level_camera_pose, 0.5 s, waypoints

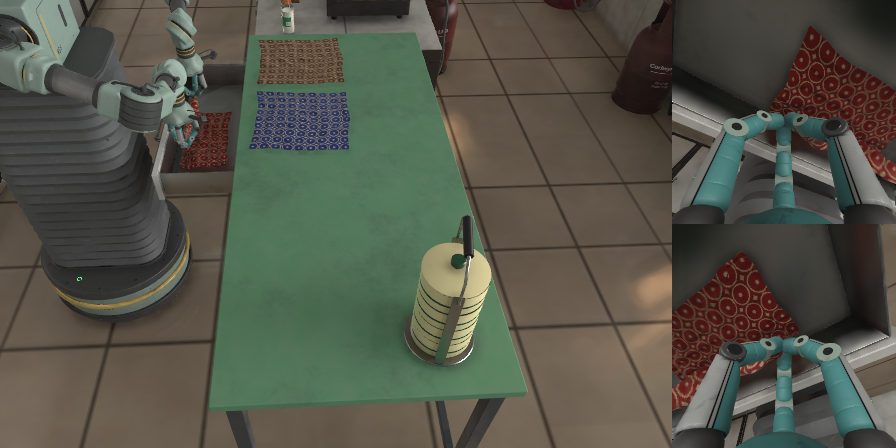R -462 1072 1310, 0 100 -4, -84 -2 -55, 0, tips 0 -8 144, 4 2 143, -8 5 144. L -476 1061 1574, 0 100 4, 90 2 -44, 1, tips 0 9 144, 7 -5 143, -7 -5 144. Base. Camera 1847, 1 74 67, 100 -1 0
R384768577500600496416498445000t500500500i500500500m500500500 L381765643500600504590502456001t500500500i500500500m500500500 B500500500

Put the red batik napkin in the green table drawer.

R397777579500600496416498445000t500505497i494496496m507496495 L393776644500600504590502455000t500495497i493505495m509505495
